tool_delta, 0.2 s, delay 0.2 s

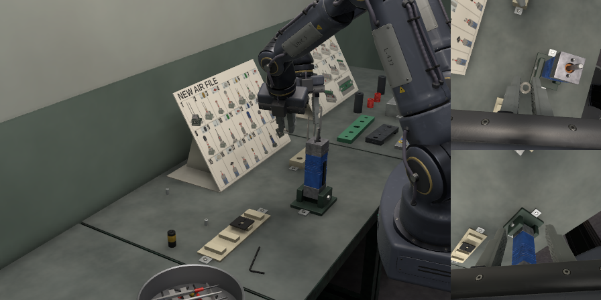R 210 540 1400, 6 95 -32, 98 0 20, 53. L 144 499 1253, 15 91 39, 93 0 -37, 14. Base. Camera 721, -1 41 91, 100 2 0

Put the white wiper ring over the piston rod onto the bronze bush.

R500500500 L541566489490500519497 B500500500
